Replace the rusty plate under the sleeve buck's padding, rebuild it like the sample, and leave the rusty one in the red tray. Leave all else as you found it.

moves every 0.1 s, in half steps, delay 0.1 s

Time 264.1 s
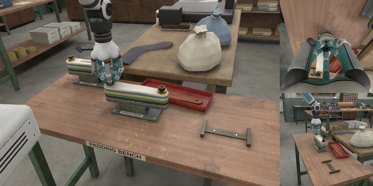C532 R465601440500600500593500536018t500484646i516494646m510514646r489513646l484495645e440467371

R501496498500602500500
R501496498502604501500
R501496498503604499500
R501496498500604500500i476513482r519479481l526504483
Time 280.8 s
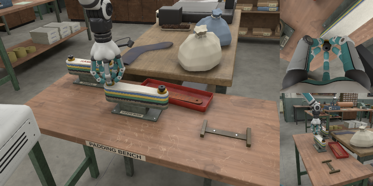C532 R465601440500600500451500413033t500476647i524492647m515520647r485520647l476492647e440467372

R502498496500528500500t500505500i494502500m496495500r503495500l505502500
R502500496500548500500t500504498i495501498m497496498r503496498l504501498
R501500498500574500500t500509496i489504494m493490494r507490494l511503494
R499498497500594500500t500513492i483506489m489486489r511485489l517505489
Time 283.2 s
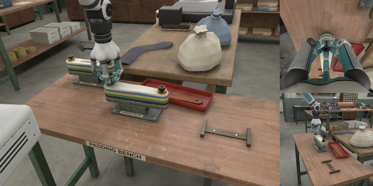C532 R465601440500600500598500518018t500484646i516495646m510513645r489513646l483495645e440467372

R501496498500604500500
R501496498500604500500r518479481
R501496498500604500500
R499496497500602500500
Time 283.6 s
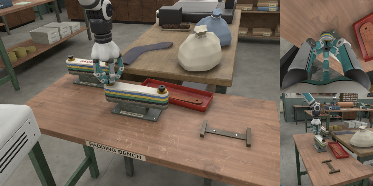C532 R465601440500600500583500444018t500484646i516495646m510513645r489513646l483495645e440467372

R499496497501602498500
R499496497501604498500
R499496497502596501500
R501496498502576501500
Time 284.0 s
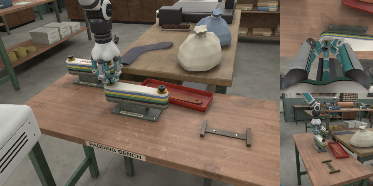C532 R465601440500600500520500402018t500484646i517495646m510514646r489514646l484495645e440467372

R501496498500552500500
R499496497500524500500
R499496497500506500500
Ri473507481r519479481l526504483
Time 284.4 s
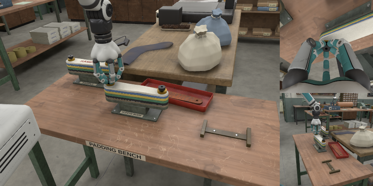C532 R465601440500600500480500402018t500484646i517495646m510513646r489513646l484495645e440467372

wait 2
Rt500516490i478506485m486483486r515483485l521503487
Rt500506497i491503496m494493496r506493496l509501496
R499496497500498500500t500499500i500501500m500500501r500500501l500500501
Ri501500500m500501500r500501500l499500500
R501498498500496500500m500501499r500501499
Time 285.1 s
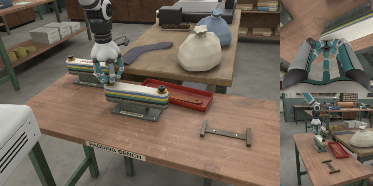C532 R465601440500600500480500402019t500483646i517494646m510514646r489514646l483495646e440467372

R501498498500492500500t500500499i500500499r500501499l500500499
R501498498500472500500t500498499i501500499m501502499r499502499l498499499
R501498498500450500500t500493500i506498500m504505500r496505500l493498500
R501498498500426500500t500491500i507497500m505507500r495507500l492497500
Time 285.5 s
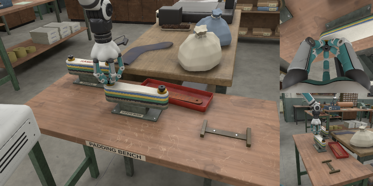C532 R465601440500600500491500400023t500481646i519494646m511516646r488516646l481494646e440467372

R499498497500408500500t500494501m504505501r497505501l494498501
R499498497500400500500l498499501
R501498498500396500500i501500500
R501498498500396500500
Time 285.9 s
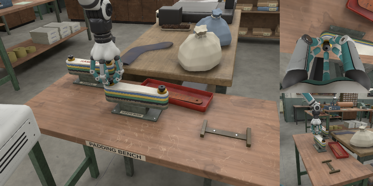C532 R465601440500600500552500414038t500473647i526491646m516522646r484522647l474492646e440467372

R501498498500398500500
R501498498500398500500
R501498498500396500500
R501498498500396500500
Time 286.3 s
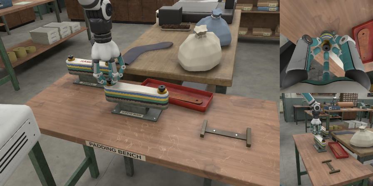C532 R465601440500600500594500465038t500473647i526492646m516522646r484522647l475492647e440467372

R501498498500396500500
R501498498500398500500
R501500498500398500500
R499500497500396500500
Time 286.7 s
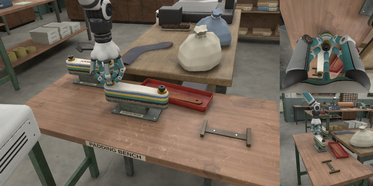C532 R465601440500600500587500549038t500473647i526492646m516522646r484522647l475492647e440467372

R499498497500396500500
R501498498500398500500
R502498496500398500500
R502498496500396500500
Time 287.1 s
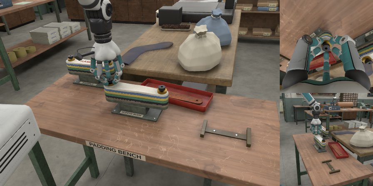C532 R465601440500600500528500596038t500473647i526492646m516522646r484522647l475492647e440467372

R501498498500396500500
R501498498500398500500
R499498497501398498500
R501498498501396498500
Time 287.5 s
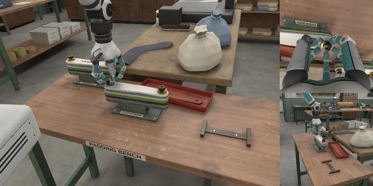C532 R465601440500600500453500588038t500473647i526492646m516522646r484522647l475492647e440467372

R501498498500396500500
R501498498500398500500
R499498497500398500500
R499498497500396500500
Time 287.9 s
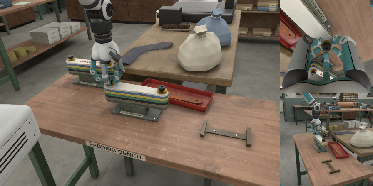C532 R465601440500600500405500531038t500473647i526492646m516522646r484522647l475492647e440467371

R501498498500396500500
R501498498501396498500
R501498498501398498500
R501498498500406500500
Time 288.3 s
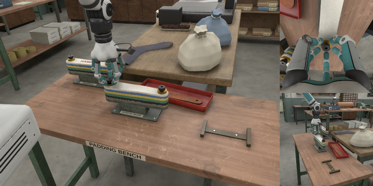C532 R465601440500600500411500455038t500473647i526492646m516522646r484522647l475492647e440467372

R501500498500424500500
R501500498500448500500
R499498497500476500500
hold
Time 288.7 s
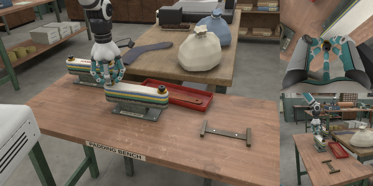C532 R465601440500600500449500414038t500473647i526492646m516522646r484522647l475492647e440467372

hold
hold
Rt500504500i498501500m498498500r502497500l503501500
Rt500507500i494502500m496495500r504494500l506502500
R501498498500504500500t500510500i491503500m494492500r506492500l509503500
